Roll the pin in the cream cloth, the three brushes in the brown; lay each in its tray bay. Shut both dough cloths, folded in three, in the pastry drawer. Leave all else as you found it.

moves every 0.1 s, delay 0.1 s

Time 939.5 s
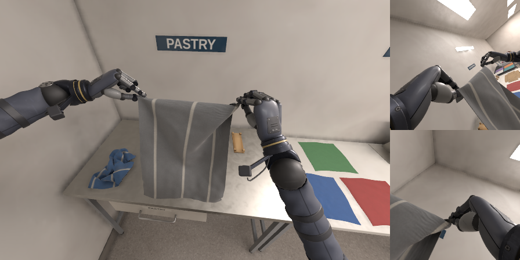C540 R537555349468509594497400508000t513548623i523549625m504549625r487547622l473549609e589628253 L460555358578557525446582482000t515462626i517449626m506455562r490457556l478458551e372553274 E506540

hold
hold
hold
hold
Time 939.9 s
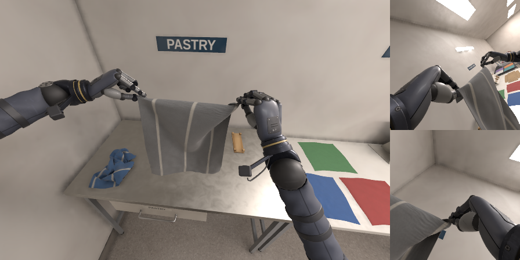C540 R537555349468509594497400508000t513548623i523549625m504549625r487547622l473549609e589628253 L460554358578557526446582482000t515462626i517449626m506455562r490457556l478458551e372554275 E506540

hold
hold
hold
hold
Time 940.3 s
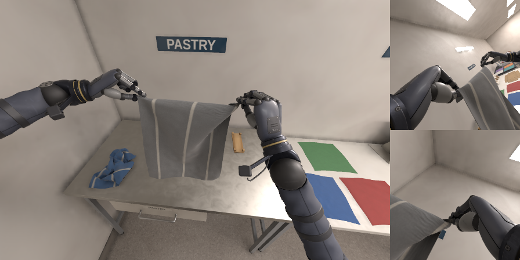C540 R537555349468508594497400508000t513548623i523549625m504549625r487547622l473549609e589628254 L460554358578557526446582482000t515462626i517449626m506455562r490457556l478458551e372554275 E506540

hold
hold
hold
hold
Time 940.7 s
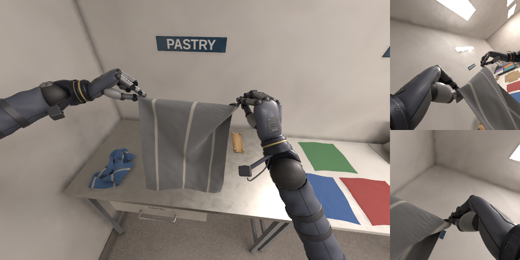C540 R537555349468509594497400508000t513548623i523549625m504549625r487547622l473549609e589628253 L460554358578557526446582482000t515462626i517449626m506455562r490457556l478458551e372554275 E506540

hold
hold
hold
hold
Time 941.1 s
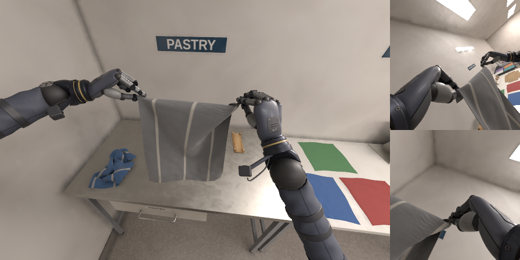C540 R537555349468509594497400508000t513548623i523549625m504549625r487547622l473549609e589628253 L460554358578557526446582482000t515462626i517449626m506455562r490457556l478458551e372554275 E506540

hold
hold
hold
hold
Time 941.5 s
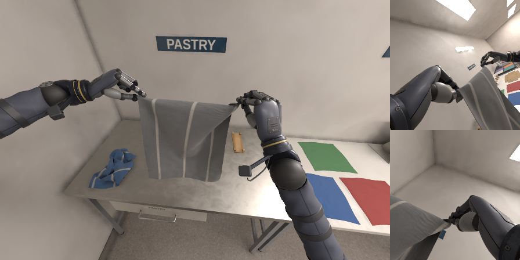C540 R537555349468509594497400508000t513548623i523549625m504549625r487547622l473549609e589628253 L460554358578557526446582482000t515462626i517449626m506455562r490457556l478458551e372554275 E506540

hold
hold
hold
hold
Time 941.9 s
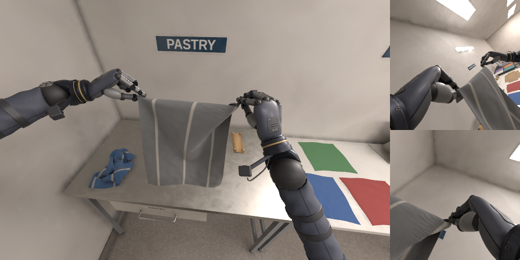C540 R537555349468509594497400508000t513548623i523549625m504549625r487547622l473549609e589628253 L460554358578557526446582482000t515462626i517449626m506455562r490457556l478458551e372554275 E506540

hold
hold
hold
hold
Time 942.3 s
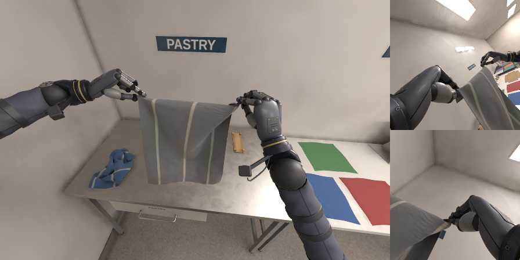C540 R537555349468509594497400508000t513548623i523549625m504549625r487547622l473549609e589628253 L460554358578557526446582482000t515462626i517449626m506455562r490457556l478458551e372554275 E506540

hold
hold
hold
hold
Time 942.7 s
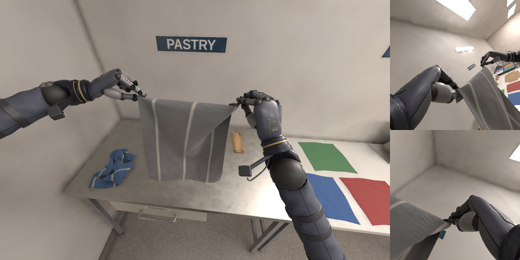C540 R537555349468509594497400508000t513548623i523549625m504549625r487547622l473549609e589628253 L460554358578557526446582482000t515462626i517449626m506455562r490457556l478458551e372554275 E506540

hold
hold
hold
hold
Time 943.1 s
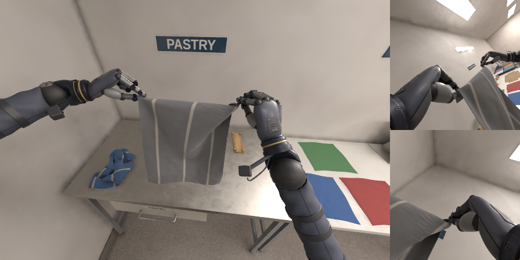C540 R537555349468509594497400508000t513548623i523549625m504549625r487547622l473549609e589628253 L460554358578557526446582482000t515462626i517449626m506455562r490457556l478458551e372554275 E506540

hold
hold
hold
hold
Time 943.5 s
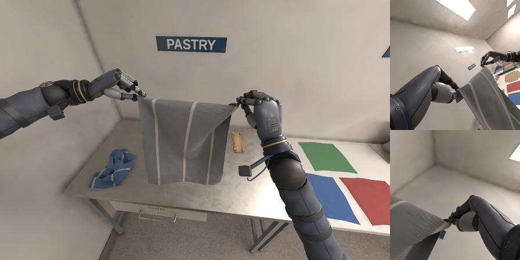C540 R537555349468509594497400508000t513548623i523549625m504549625r487547622l473549609e589628253 L460554358578557526446582482000t515462626i517449626m506455562r490457556l478458551e372554275 E506540

hold
hold
hold
hold
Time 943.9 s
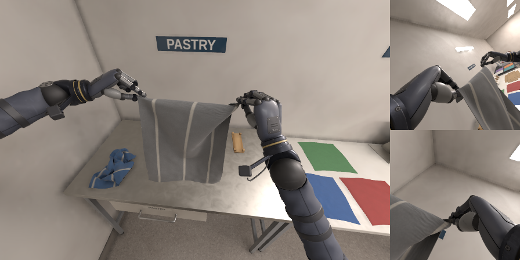C540 R537555349468509594497400508000t513548623i523549625m504549625r487547622l473549609e589628253 L460554358578557526446582482000t515462626i517449626m506455562r490457556l478458551e372554275 E506540

R502501498499497499500 L502501497
R504501495498494499500 L503502494500499500500
R507501491497490498500 L506502490
R510502487496487498500 L508502487500498500500
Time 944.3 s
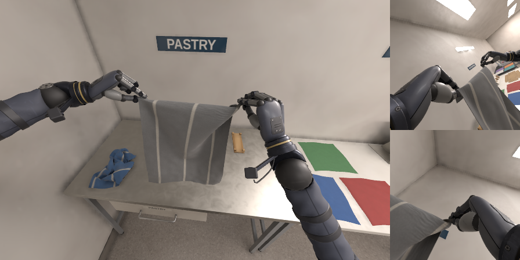C540 R537555347462511592495401510000t513548623i523549625m504549625r487547622l473549609e594626253 L461555356578557526446582482000t515462626i517449626m506455562r490457556l478458551e372554274 E506540

R512502486495486497500 L510503485500498500500
R512502485495486497500 L512503484500498500500
R513501485495486497500 L512502484500498500500
R514501485495486497500 L512502483
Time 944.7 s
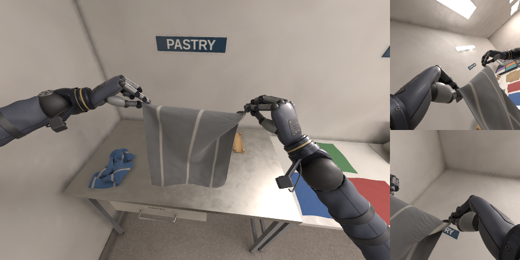C540 R542557341445519581488402515000t513548623i523549625m504549625r487547622l473549609e615612248 L466556350577557529446582480000t515462626i517449626m506455562r490457556l478458551e370554270 E506540

R515500484496486497500 L513501482500499500500
R516499483496486497500 L515500481
R518499481496486497500 L517500479500499500500
R520500480497486497500 L519500478
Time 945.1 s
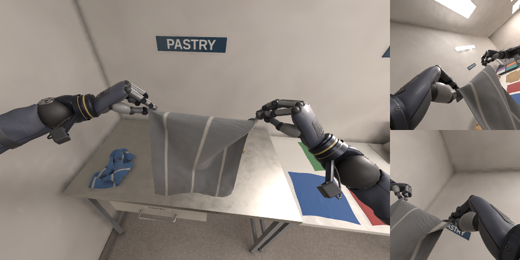C540 R548557333430527566480404518000t513548622i523549625m504549625r487547622l473549609e632593239 L472557342576557530447582479000t515462626i517449626m506455562r490457556l478458551e369554267 E506540

R522500479498486497500 L520499477
R522499479498486497500 L521499477
R518499482498488497500 L518500481
R513500487499491498500 L513500486
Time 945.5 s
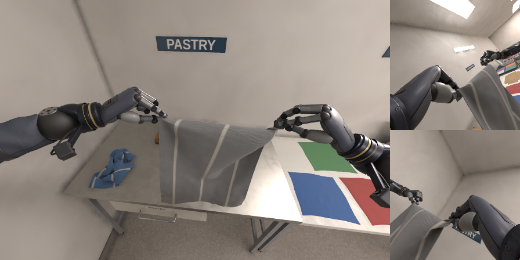C540 R557557323420533550472405517000t513548622i523549625m504549625r487547622l473549609e639574229 L481557332576557530447582479000t515462626i517449626m506455562r490457556l478458551e368554266 E506540

R507500494 L507500493
hold
R500500500499500500500
L499500500
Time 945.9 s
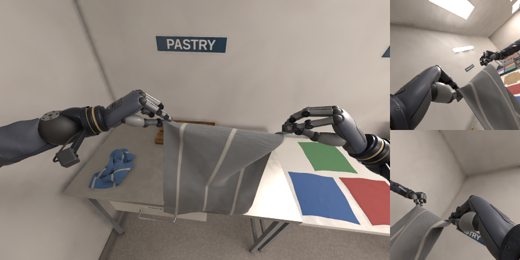C540 R560557321417534545470406516000t513548622i523549625m504549625r487547622l473549609e640567227 L484557329576557530447582479000t515462626i517449626m506455562r490457556l478458551e369554267 E506540

hold
hold
hold
R500502500 L500502500
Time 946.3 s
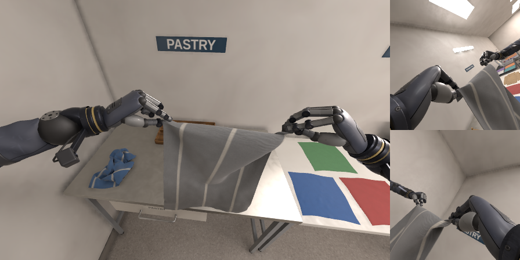C540 R560557321417534545470406516000t513548622i523549625m504549625r487547622l473549609e641566227 L484557329576557530447582479000t515462626i517449626m506455562r490457556l478458551e369554267 E506540

R500507500e500511500 L500507500e500506500
R500513500e500517500 L500513500e500513500
R500517500e500519500 L500518500e500518500
R500521500e500521500 L500521500e500521500
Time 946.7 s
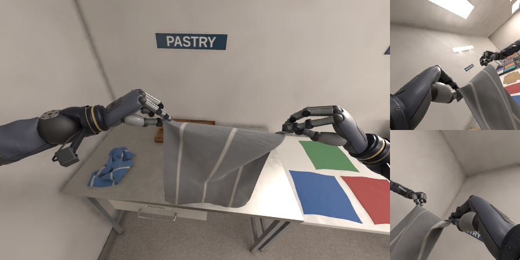C540 R560556321417534545470406517000t513548622i523549625m504549625r487547622l473549609e641566227 L484556329576557530447582479000t515462626i517449626m506455562r490457556l478458551e369553267 E506540

R500526500e499524500 L500526500e500524500
R500523500e500521500 L499524500e500521500
R500521500e500520500 L499522500e500520499
R500521499e500520500 L500520500e500521500
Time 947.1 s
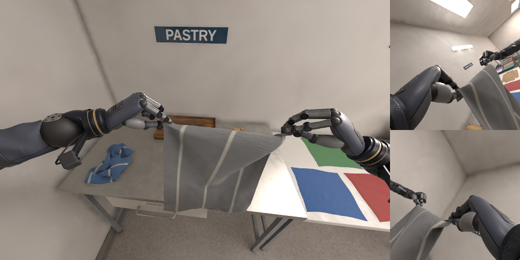C540 R560558321417534545470406516000t513548622i523549625m504549625r487547622l473549609e640567226 L484558329576557530447582479000t515462626i517449626m506455562r490457556l478458551e369554267 E506540

R500521499e500521500 L500521500e500521500
R500520500e500521500 L500521500e500521500
R501519500e500520500 L500519500e500520500
R501520500e500520500 L500519499e500520500
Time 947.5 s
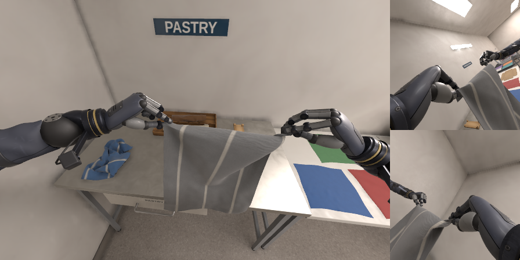C540 R560559321417534545470406516000t513548622i523549625m504549625r487547622l473549609e640567226 L484559329576557530447582479000t515462626i517449626m506455562r490457556l478458551e369554267 E506540

R500520500e500520500 L500520499e500521500
R500518500e500519501 L500519500e500519500
R500520500e500520500 L500521500e500520500
R500520500e500519500 L500519500e500519500
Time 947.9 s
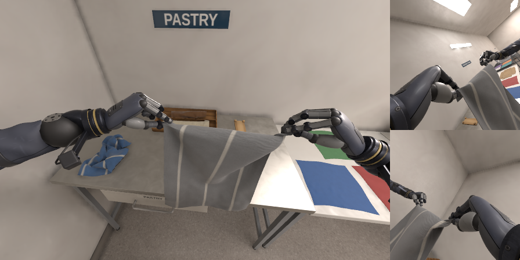C540 R560558321417534545470406516000t513548622i523549625m504549625r487547622l473549609e640567227 L484558329576557530447582479000t515462626i517449626m506455562r490457556l478458551e369554267 E506540

R500518499e500518500 L500518500e500518500
R500520499e500520500 L499520500e500520500
R500521500e500521500 L499521499e500521499
R500519500e500519501 L500519500e500519500
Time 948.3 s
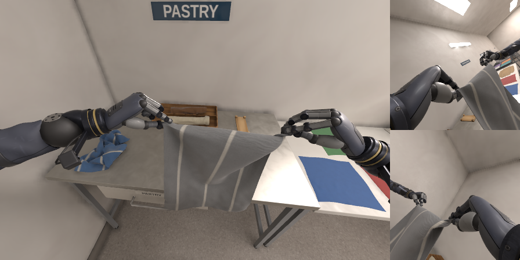C540 R560559321417534545470406517000t513548622i523549625m504549625r487547622l473549609e640567226 L484558329576557530447582479000t515462626i517449626m506455562r490457556l478458551e369554267 E506540

R500518500e500519500 L500518500e500519500
R500515500e500518500 L500515500e500517500
R500510500e501514500 L500511500e500513500
R500505499 Le500507501
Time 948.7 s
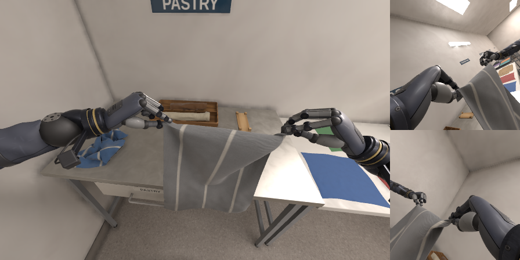C540 R560558321417534545470406517000t513548622i523549625m504549625r487547622l473549609e640567226 L484558329576557530447582479000t515462626i517449626m506455562r490457556l478458551e369554267 E506540

L500501499
hold
hold
hold
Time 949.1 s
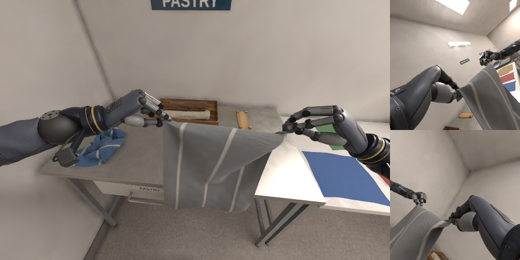C540 R560557321417534545470406516000t513548622i523549625m504549625r487547622l473549609e641567227 L484556329576557530447582479000t515462626i517449626m506455562r490457556l478458551e369554267 E506540

hold
hold
E493507
E478522
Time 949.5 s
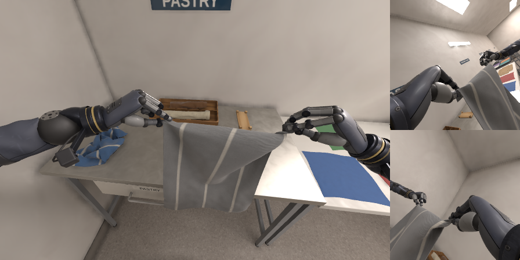C540 R560557321417534545470406516000t513548622i523549625m504549625r487547622l473549609e640567227 L484557329576557530447582479000t515462626i517449626m506455562r490457556l478458551e369554267 E506540

E465535
E465535
hold
hold
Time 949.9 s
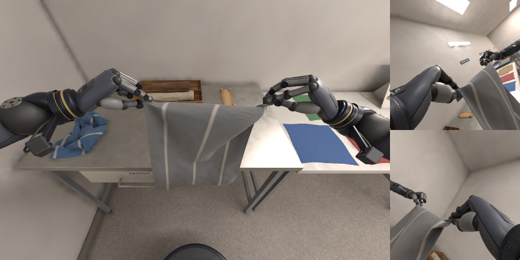C547 R547554329412534534468406512000t513548622i523549625m504549625r487547622l473549609e640564246 L471554327572557540450582472000t515462626i517449626m506455562r490457556l478458551e365551251 E498547

hold
hold
hold
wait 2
R500501507500501500500 L499501507500500501500
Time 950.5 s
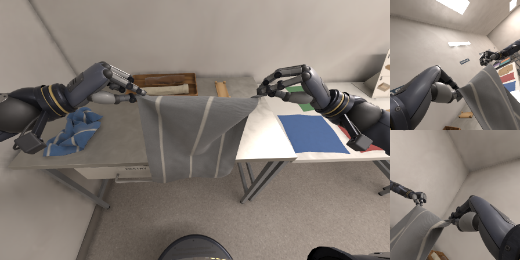C549 R545554330412534532468406512000t513548622i523549625m504549625r487547622l473549609e639564249 L469554327571557541451582471000t515462626i517449626m506455562r490457556l478458551e364551248 E497549

R499502514500503499500 L499502515499499502500
R499503523500505498500 L499504524499498502500
R499506528499506498500 L499506529499498503500
R499508529499506498500 L499508529498498503500
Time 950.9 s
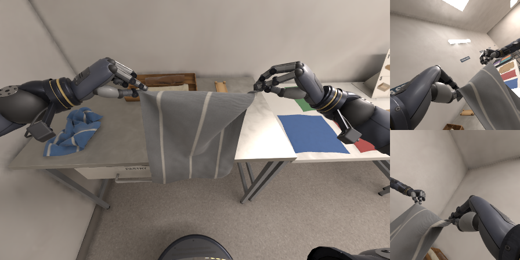C549 R545555338414536536467407514000t513548622i523549625m504550625r487547622l473549609e638569253 L468555335569559542449580469000t515462626i517449626m506455562r490457556l478458551e365550252 E497549

R499509527499506498500 L499508528498497502500
R499512525499506499500 L499512526499496502500
R498515524499506499500 L499516524499496502500
R498518524500506499500 L499518524499496501500
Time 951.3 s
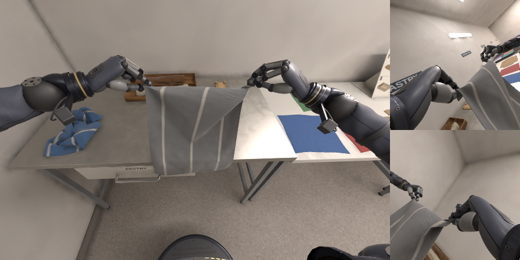C549 R544560350418538543466408518000t513548622i523549625m504550625r487547622l473549609e635575261 L468560347564563543448578465000t515462626i517449626m506455562r490457556l478458551e368549261 E497549

R499520523500506499500 L499520524499496501500
R499522522499505499500 L499522523499497502500
R499522522499505498500 L500523522499497502500
R499523522499506498500 L500523522500496501500
